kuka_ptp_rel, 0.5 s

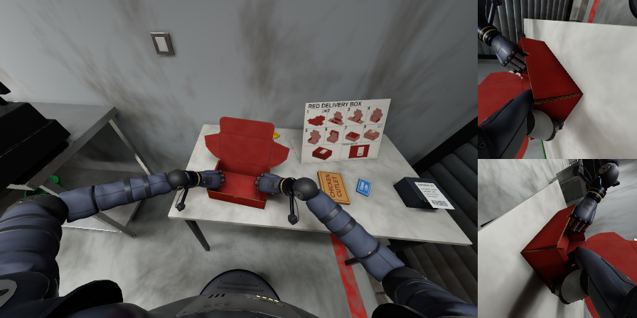R joints 17 32 -39 110 39 -54 -50, 500 -93 39, 52 -7 -85, 14 99 1, 18, tips 14 36 122, 21 70 126, 4 68 125, -12 68 121, -27 64 109. L joints 48 51 -82 103 45 -24 -45, 535 142 24, 68 4 -73, 5 99 11, 4, tips 14 -42 122, 21 -60 123, 4 -61 124, -12 -61 121, -27 -63 109. Torso joints 738. Base. Camera 126 3 647, 66 4 -75, 6 -100 0

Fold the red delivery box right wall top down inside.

R: PTP_REL {A1 -1.88, A2 -0.21, A3 -0.39, A4 -0.15, A5 -3.53, A6 3.01, A7 -0.39}
R: GRIP(0.0)
R: SET_thumb({thumb_x 5.2, thumb_y 31.2, thumb_z -15.1})
R: SET_index({index_x -1.0, index_y -22.8, index_z -8.0})
R: SET_middle({middle_x -0.2, middle_y -10.7, middle_z -3.6})
R: SET_ring({ring_x 0.0, ring_y -5.8, ring_z 1.0})
R: SET_little({little_x -0.8, little_y -1.2, little_z 0.0})
L: PTP_REL {A1 0.08, A2 0.03, A3 -0.10, A4 -0.06, A5 0.13, A6 0.11, A7 -0.07}
L: GRIP(0.0)
